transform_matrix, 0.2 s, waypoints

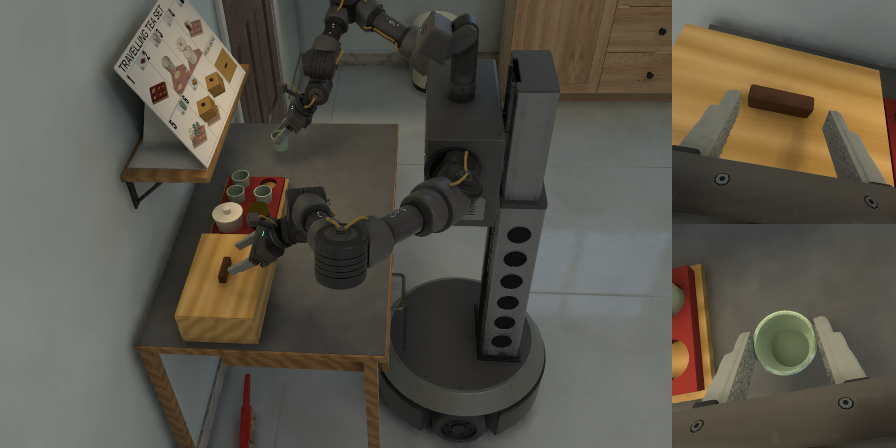R 573 -249 855, 64 1 -77, 1 -100 0, 51. L 572 331 914, 82 1 -57, 1 -100 0, 72. Base. Camera 147 1449 2083, 12 -72 -68, -99 -10 -6
right matrix: 0.767 0.009 0.642 0.573 0.006 -1.000 0.007 -0.249 0.642 -0.002 -0.767 0.855; gripper: 0.051
left matrix: 0.572 0.007 0.820 0.572 0.005 -1.000 0.006 0.331 0.820 0.001 -0.572 0.914; gripper: 0.072
base: 0.000 0.000 0.000

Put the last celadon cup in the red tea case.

right matrix: 0.765 0.009 0.643 0.578 0.006 -1.000 0.007 -0.200 0.644 -0.001 -0.765 0.856; gripper: 0.048
left matrix: 0.572 0.007 0.820 0.572 0.005 -1.000 0.005 0.332 0.820 0.002 -0.572 0.914
